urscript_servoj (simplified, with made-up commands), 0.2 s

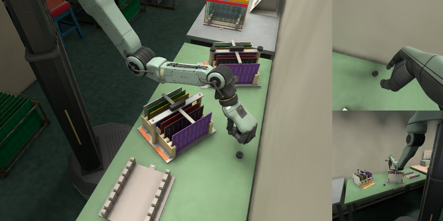R joints 50 34 73 -9 -72 12, 530 -555 125, -3 0 -100, 47 -88 -2, 25, tips 19 25 148, 20 87 150, 8 52 90, -13 48 80. Torso joints 675. Base. Camera 91 -1026 901, 20 65 -73, 95 -31 -1
servoj([0.8721, 0.5901, 1.2800, -0.1544, -1.2582, 0.2025])
rq_move(199)
set_thumb([0.019, 0.025, 0.148])
set_index([0.020, 0.087, 0.150])
set_middle([0.008, 0.052, 0.090])
set_ring([-0.013, 0.048, 0.080])
set_torso([0.675])
set_base([0.000, 0.000, 0.0000])

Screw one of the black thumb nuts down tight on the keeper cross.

servoj([0.8787, 0.6321, 1.0893, -0.1379, -1.0905, 0.2220])
rq_move(198)
set_base([0.000, 0.000, 0.0001])
